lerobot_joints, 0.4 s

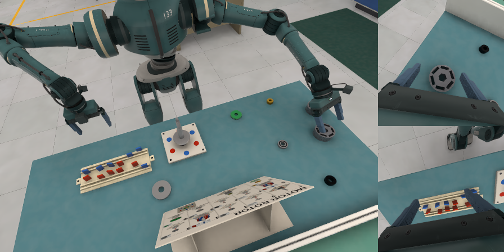R joints -21 109 10 128 98 -70 41, 331 -348 982, 0 0 -100, 0 100 0, 110. L joints 58 67 -71 66 -112 36 23, 591 569 890, 63 17 -76, 26 -97 0, 97. Torso joints 424. Base. Camera 935 -53 1591, -61 9 -79, 28 95 -11
{"right_j1.pos": -21.0, "right_j2.pos": 109.4, "right_j3.pos": 10.2, "right_j4.pos": 127.6, "right_j5.pos": 97.8, "right_j6.pos": -69.8, "right_j7.pos": 41.4, "right_grip.pos": 100, "left_j1.pos": 57.6, "left_j2.pos": 66.7, "left_j3.pos": -71.2, "left_j4.pos": 66.2, "left_j5.pos": -111.8, "left_j6.pos": 35.8, "left_j7.pos": 22.6, "left_grip.pos": 89, "t1.pos": 423.8, "forward.pos": 0.0, "left.pos": 0.0, "turn_left.pos": 0.0}

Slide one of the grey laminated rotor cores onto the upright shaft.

{"right_j1.pos": -21.0, "right_j2.pos": 109.4, "right_j3.pos": 10.2, "right_j4.pos": 127.6, "right_j5.pos": 97.8, "right_j6.pos": -69.8, "right_j7.pos": 41.4, "right_grip.pos": 100, "left_j1.pos": 58.2, "left_j2.pos": 65.6, "left_j3.pos": -75.3, "left_j4.pos": 65.8, "left_j5.pos": -113.3, "left_j6.pos": 33.1, "left_j7.pos": 25.9, "left_grip.pos": 79, "t1.pos": 423.7, "forward.pos": -0.1, "left.pos": 0.0, "turn_left.pos": 0.0}
